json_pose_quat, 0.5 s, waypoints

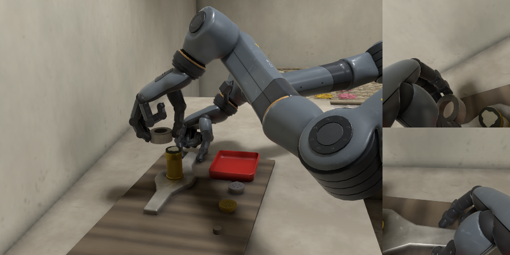R 687 53 824, -7 53 -85, 100 1 -8, 17, tips 17 22 123, 25 67 125, 6 45 64, -14 43 57. L 657 209 943, 0 1 -100, -84 -54 -1, 38, tips 17 -18 123, 26 -73 125, 6 -73 125, -13 -42 56. Base. Camera 193 833 1230, 50 -80 -34, -85 -52 -4
{"right": {"position": [0.687, 0.053, 0.824], "rotation": [0.221, -0.684, -0.675, -0.168], "gripper": 0.017, "thumb": [0.017, 0.022, 0.123], "index": [0.025, 0.067, 0.125], "middle": [0.006, 0.045, 0.064], "ring": [-0.014, 0.043, 0.057]}, "left": {"position": [0.657, 0.209, 0.943], "rotation": [0.003, -0.878, 0.479, 0.000], "gripper": 0.038, "thumb": [0.017, -0.018, 0.123], "index": [0.026, -0.073, 0.125], "middle": [0.006, -0.073, 0.125], "ring": [-0.013, -0.042, 0.056]}, "base": [0.000, 0.000, 0.000]}

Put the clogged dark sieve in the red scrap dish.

{"right": {"position": [0.685, 0.061, 0.877], "rotation": [0.181, -0.683, -0.694, -0.136], "gripper": 0.031, "thumb": [0.017, 0.014, 0.123], "index": [0.027, 0.078, 0.125], "middle": [0.006, 0.043, 0.072], "ring": [-0.014, 0.040, 0.064]}, "left": {"position": [0.656, 0.272, 0.943], "rotation": [0.000, -0.666, 0.746, 0.002], "gripper": 0.023, "thumb": [0.018, -0.033, 0.121], "index": [0.025, -0.065, 0.124], "middle": [0.006, -0.064, 0.122], "ring": [-0.013, -0.042, 0.057]}}
